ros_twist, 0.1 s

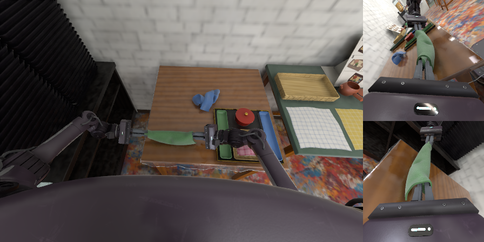R 420 -36 771, 21 88 -42, 74 14 66, 6. L 421 203 768, 9 -96 -27, -73 12 -67, 5. Base. Head 3 60. Camera 120 5 1433, 50 2 -87, 5 -100 0

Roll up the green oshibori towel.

right_twist: {linear: {x: -0.045, y: 0.014, z: -0.033}, angular: {x: 0.03, y: 0.32, z: -0.03}}
right_gripper: {position: 0.006}
left_twist: {linear: {x: -0.044, y: 0.011, z: -0.035}, angular: {x: 0.02, y: 0.32, z: 0.08}}
left_gripper: {position: 0.006}
cmd_vel: {linear: {x: 0.000, y: 0.000}, angular: {z: 0.00}}
head: {pan: 0.00, tilt: 0.00}
